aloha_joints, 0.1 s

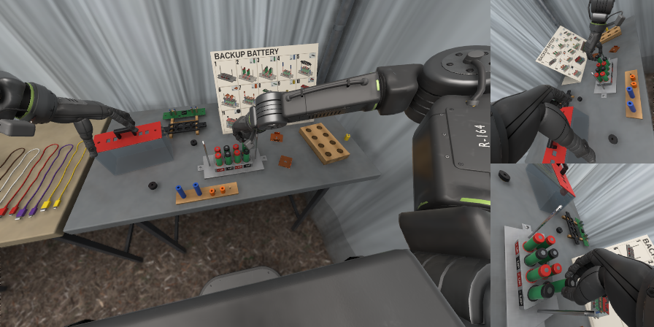R joints 107 40 -115 115 57 -50 50, 526 -90 100, 13 -15 -98, 79 61 1, 14, tips 13 26 104, 20 52 105, 5 53 105, -8 36 47, -18 35 43. L joints 134 70 -121 118 107 -56 0, 462 230 227, 0 0 -100, -71 70 0, 81, tips 13 10 103, 18 -89 104, 3 -90 105, -11 -90 102, -24 -88 86. Torso joints 624. Base. Camera 127 -14 507, 59 -12 -80, -19 -98 0
[2.335, 1.229, -2.114, 2.067, 1.868, -0.972, -0.004, 1.00, 0.013, 0.010, 0.103, 0.018, -0.089, 0.104, 0.003, -0.090, 0.105, -0.011, -0.090, 0.102, -0.024, -0.088, 0.086, 1.861, 0.695, -2.016, 2.010, 0.998, -0.870, 0.867, 0.17, 0.013, 0.026, 0.104, 0.020, 0.052, 0.105, 0.005, 0.053, 0.105, -0.008, 0.036, 0.047, -0.018, 0.035, 0.043, 0.624, 0.000, 0.000, 0.000]

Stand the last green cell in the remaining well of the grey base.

[2.334, 1.229, -2.115, 2.067, 1.867, -0.971, -0.004, 1.00, 0.013, 0.010, 0.103, 0.018, -0.089, 0.104, 0.003, -0.090, 0.105, -0.011, -0.090, 0.102, -0.024, -0.088, 0.086, 1.838, 0.691, -2.024, 2.007, 0.963, -0.863, 0.887, 0.01, 0.013, 0.036, 0.101, 0.019, 0.047, 0.103, 0.005, 0.046, 0.102, -0.009, 0.036, 0.047, -0.018, 0.034, 0.043, 0.625, 0.000, 0.000, 0.000]
